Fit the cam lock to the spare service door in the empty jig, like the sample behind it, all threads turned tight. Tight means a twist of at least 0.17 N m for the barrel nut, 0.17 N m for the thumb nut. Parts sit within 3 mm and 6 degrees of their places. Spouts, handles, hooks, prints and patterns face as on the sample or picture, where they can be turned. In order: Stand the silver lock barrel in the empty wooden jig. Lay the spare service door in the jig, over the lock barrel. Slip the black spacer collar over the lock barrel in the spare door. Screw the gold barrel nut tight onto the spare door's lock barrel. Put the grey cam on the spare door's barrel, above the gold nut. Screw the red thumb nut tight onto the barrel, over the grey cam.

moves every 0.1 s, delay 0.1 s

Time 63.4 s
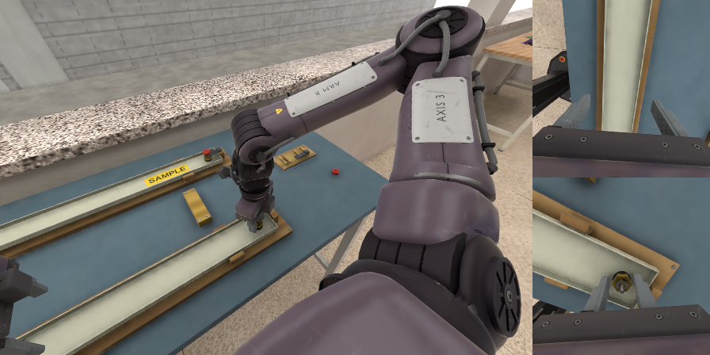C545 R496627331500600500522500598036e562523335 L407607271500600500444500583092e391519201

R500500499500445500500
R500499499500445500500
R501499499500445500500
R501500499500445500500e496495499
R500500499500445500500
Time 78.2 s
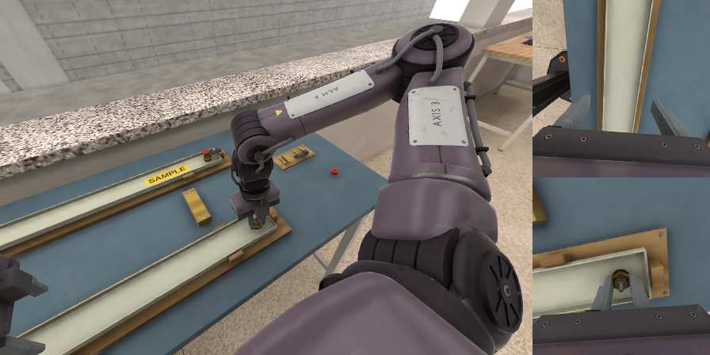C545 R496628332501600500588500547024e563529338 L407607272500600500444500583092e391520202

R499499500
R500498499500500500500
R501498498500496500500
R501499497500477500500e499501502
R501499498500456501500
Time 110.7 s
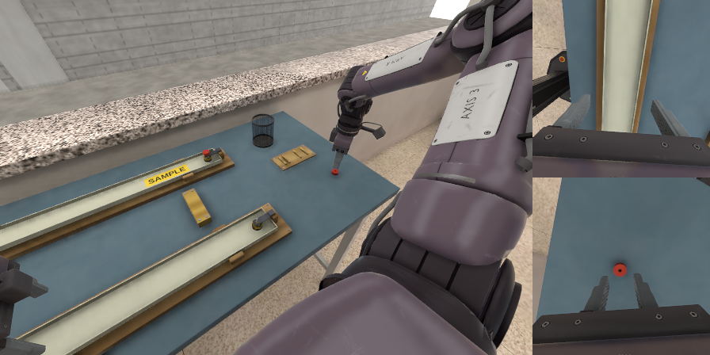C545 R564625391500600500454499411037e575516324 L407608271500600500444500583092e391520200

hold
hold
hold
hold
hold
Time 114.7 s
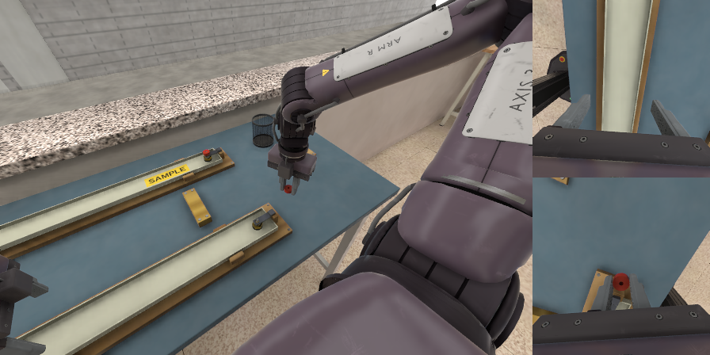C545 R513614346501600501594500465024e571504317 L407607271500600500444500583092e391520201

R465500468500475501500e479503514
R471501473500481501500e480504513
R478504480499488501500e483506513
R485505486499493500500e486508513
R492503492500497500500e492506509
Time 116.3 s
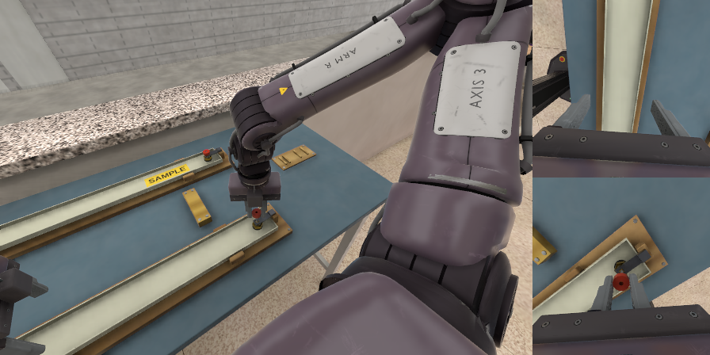C545 R496616331500600500600500504024e561507325 L407607271500600500444500583092e391520201

R501511500500493500500
R500509499
R501507499
R501506499
R501504499
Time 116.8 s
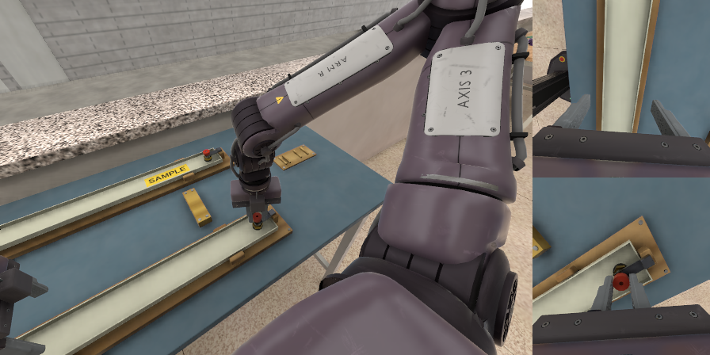C545 R497621331501600500599499513024e558509326 L407607271500600500444500583092e391519201

hold
hold
hold
R500502499500522501500
R500501499500544501500
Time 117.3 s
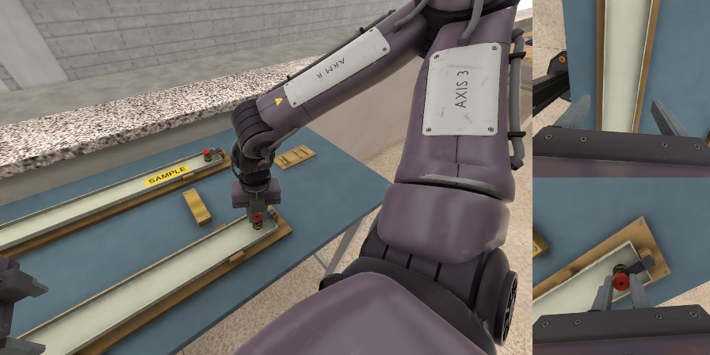C545 R496621332500600500600500500024e559509327 L407608271500600500444500583092e391520201

R500501499500551501500
R500501499500552500500
R500501499500553500500e503511507
R501501499501553500500
R501501499501553500500
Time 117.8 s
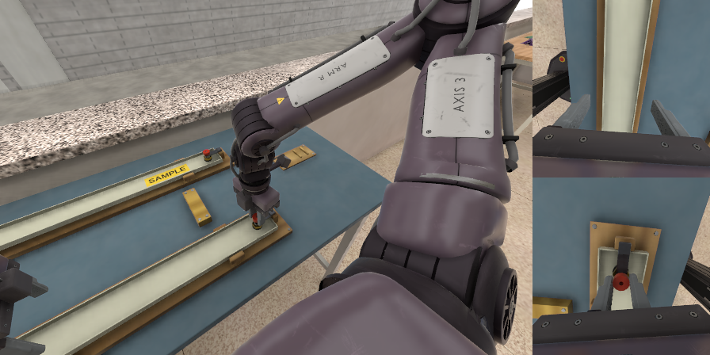C545 R496621332500600500556500417024e561514330 L407607271500600500444500583092e391520201

R501501499500553500500
R501501499500553500500
R501501499501553500500e501510506
R501501499500552500500
R501501499500553500500
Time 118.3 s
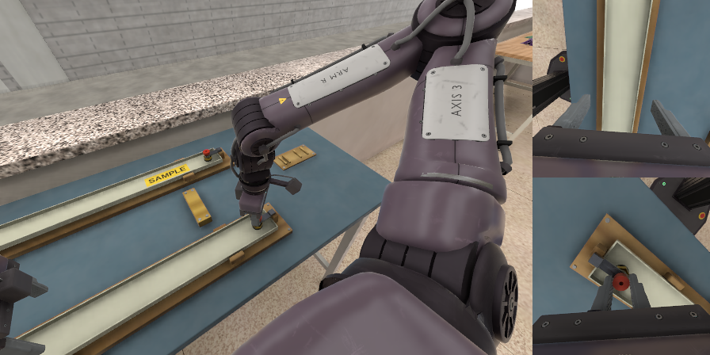C545 R496621332500600499462499408024e563518332 L407607271500600500444500583092e391520201

R501501499501553500500
R501501499500553500500
R501501499500553500500e498508504
R501501499500553500500
R501501499500553500500
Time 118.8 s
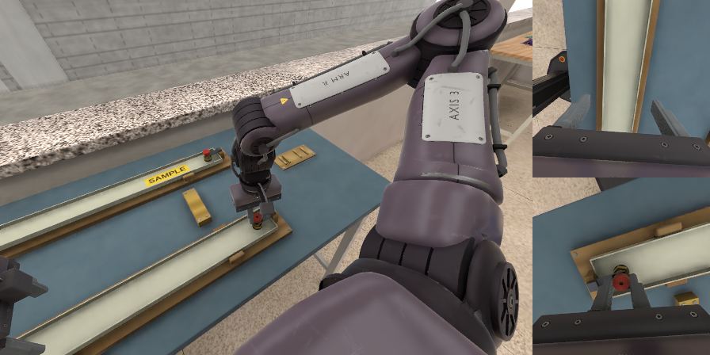C545 R496622332500600500402500481024e565522333 L407607271500600500444500583092e391520201

R501501499500553499500e499508505
R501501499500553500500
R501501499500553500500
R501501499500553500500
R501501499500553500500
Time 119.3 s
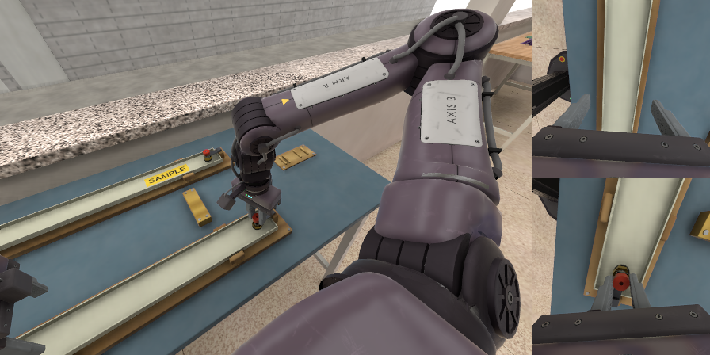C545 R496622332500600500430500572024e565525334 L407607271500600500444500583092e391520201

R501501499499553500500e497498500
R501501499499553500500
R501501498500553500500
R501501498500553500500
R501501498499553500500
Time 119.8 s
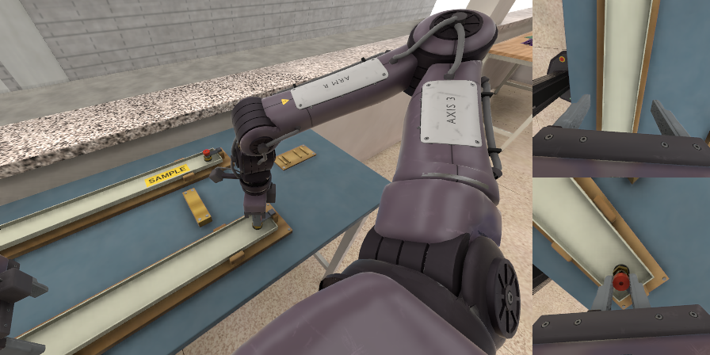C545 R496622332500600500521500598024e565525334 L407607271500600500444500583092e391520201

R501501498500553500500
R501501498500553500500e498500501
R501501499499549500500
R501501499500531500500
hold
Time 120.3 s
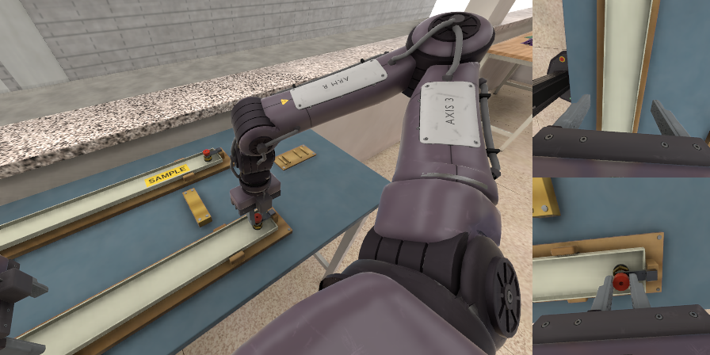C545 R496622332500600500588500548024e565525335 L407607271500600500444500583092e391520201

hold
hold
R501500499500501500510
R501500499500501500509
hold
R501500499500496500500
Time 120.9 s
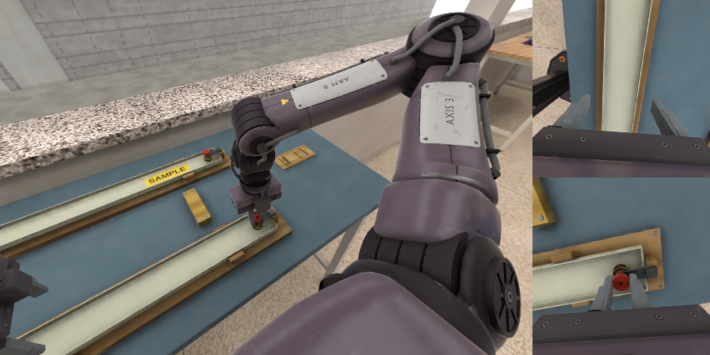C545 R497622331500600500589500546034e565525335 L407607271500600500444500583092e391520201

R501499499500477500500
R500498499500456500500
R500498499500447500500
R500499499500445500500
R500499499500445500500
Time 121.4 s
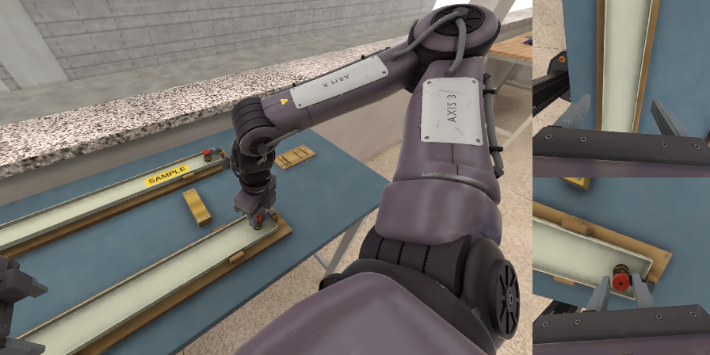C545 R496622332500600500532500595033e564522333 L407607271500600500444500583092e391520201

R501499499500445500500
R501499499500445500500
R500500499500445500500e496495499
R500500499500445500500
R501499499500444500500
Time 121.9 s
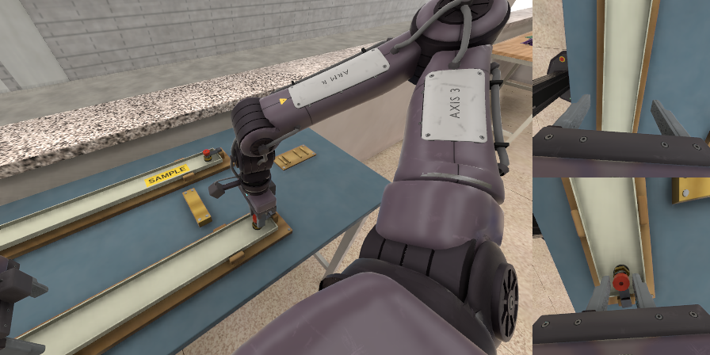C545 R496622332500600500435500576033e563519332 L407607271500600500444500583092e391520201

R501499499500444500500
R500499499500445500500
R500499498500445501500
R501499499500445501500e496495497
R501500499500445500500
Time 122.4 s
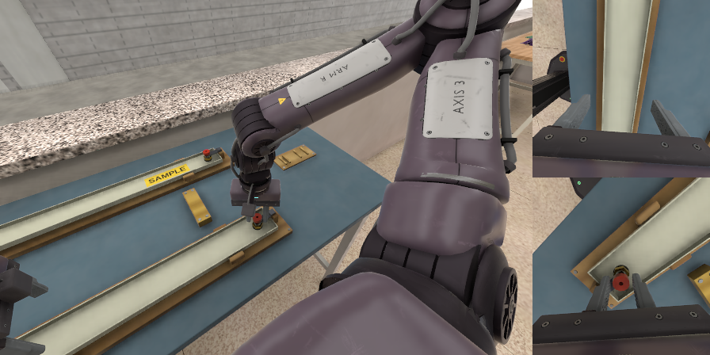C545 R496621332500600500402500481033e562514330 L407607271500600500444500583092e391520201

R501500499500445500500
R500499499500445500500
R500499499500445500500e499502502
R501499499500445500500
R501500499500445501500e498499500
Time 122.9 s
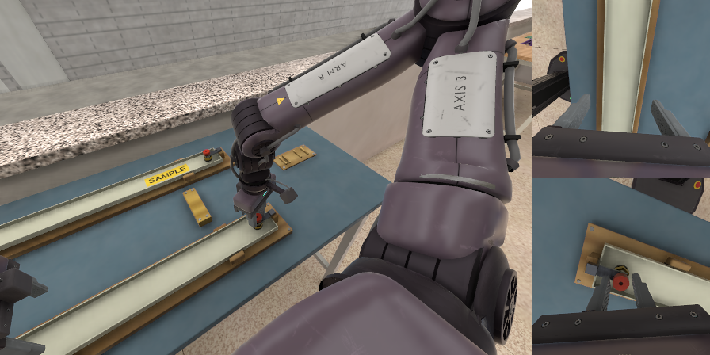C545 R497621332500600500467500405033e560512328 L407607271500600500444500583092e392519201

R501499499500445501500e500503502
R501499499500445500500e500504503
R500499499500445500500
R500499499500445500500e496499501
R500500499500445500500e499503503
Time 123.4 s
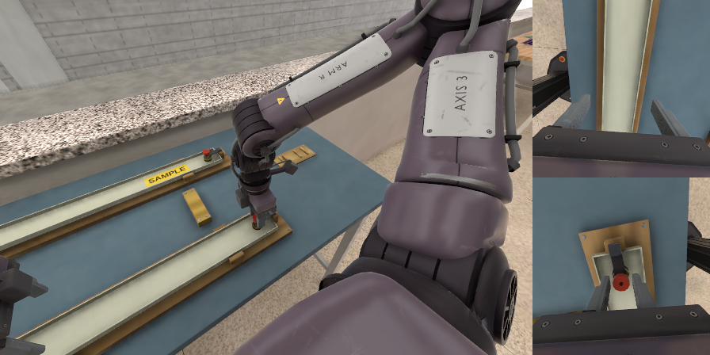C545 R496621331500600500565500424033e560512328 L407607271500600500444500583092e391520201

R501500499500445500500
R501499499500445500500
R501499499500448500467
R500499499500461501500e496496498
R500499499500476500500
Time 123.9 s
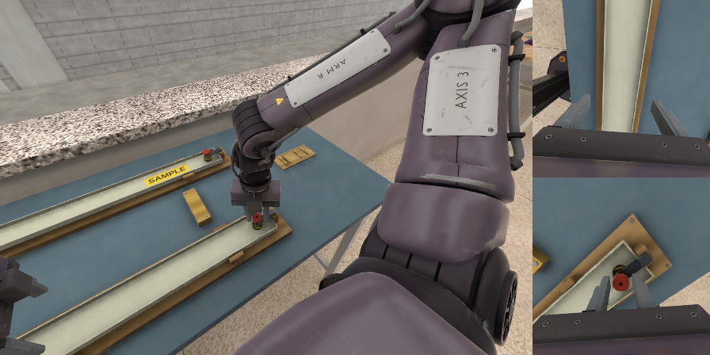C545 R497622332500600500600500503033e559509327 L407607271500600500444500583092e391519201

R501500499500488500500
R501500499500500500500
R501500499500522500500
R501501499500542500500
R501501499500551500500
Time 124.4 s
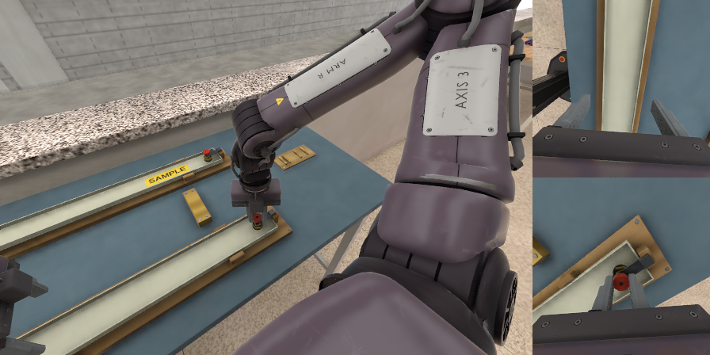C545 R496622332500600500599500487022e559510327 L407607271500600500444500583092e391520201

R501501499500553500500e503511507
R501501499500553500500
R501501499500553500500
R501501499500553500500
R501501499500554500500e501510506
